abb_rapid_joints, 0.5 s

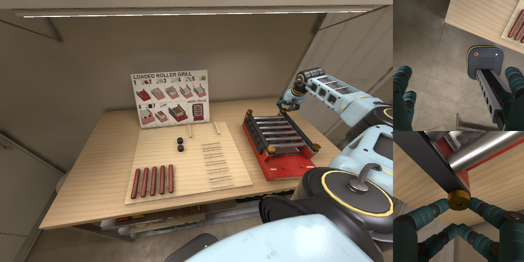R joints 76 90 -78 64 -103 65 123, 417 -755 136, 26 -37 -89, 83 56 0, 19, tips 18 -18 130, 19 18 131, -19 5 127, -19 -6 127. L joints 7 126 22 106 134 -103 116, 350 337 388, 0 0 -100, 0 -100 0, 112, tips 19 66 131, 19 -66 131, -19 -66 131, -19 66 131. Torso joints 718. Base. Head -28 46. Camera 125 -42 559, 61 -33 -72, -48 -88 0
T_ROB_R: MoveAbsJ [75.7,90.0,-77.9,63.6,-103.3,64.7,123.2], vmax, fine, tool0;
T_ROB_R: g_MoveTo 19.4;
T_ROB_R: Set_thumb [17.6,-17.6,130.5];
T_ROB_R: Set_index [18.6,18.1,130.5];
T_ROB_R: Set_middle [-18.6,4.6,126.9];
T_ROB_R: Set_ring [-18.6,-6.4,127.2];
T_ROB_L: MoveAbsJ [6.6,126.3,21.9,105.6,134.0,-103.4,116.2], vmax, fine, tool0;
T_ROB_L: g_MoveTo 111.7;
T_ROB_L: Set_thumb [18.6,66.1,131.1];
T_ROB_L: Set_index [18.6,-66.1,131.0];
T_ROB_L: Set_middle [-18.6,-66.1,131.0];
T_ROB_L: Set_ring [-18.6,66.1,131.0];
Set_torso [717.9];
Set_base [0.0,0.0,0.0];
Set_head [-28.4,45.8];

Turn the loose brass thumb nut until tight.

T_ROB_R: MoveAbsJ [76.0,86.0,-76.6,61.8,-111.6,72.2,143.5], vmax, fine, tool0;
T_ROB_R: g_MoveTo 4.6;
T_ROB_R: Set_thumb [18.7,-1.6,124.5];
T_ROB_R: Set_index [16.6,-5.4,120.9];
T_ROB_R: Set_middle [-18.6,-6.9,120.9];
T_ROB_R: Set_ring [-18.6,5.6,121.2];
